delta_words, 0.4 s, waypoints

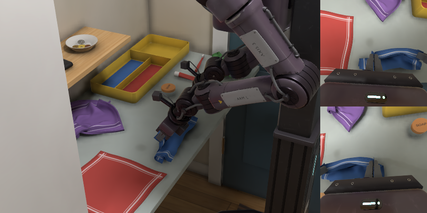R 41 933 1379, -52 84 17, 43 9 90, 3. L -28 928 1225, -42 84 34, 52 -9 85, 3. Base. Camera 995, -2 55 83, 100 3 0

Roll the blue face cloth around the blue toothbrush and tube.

R right 24 down 5 near 14 tipaway 5 tipleft 9 open 2 L right 27 down 8 near 15 tipaway 5 tipleft 8 open 2 B500500500
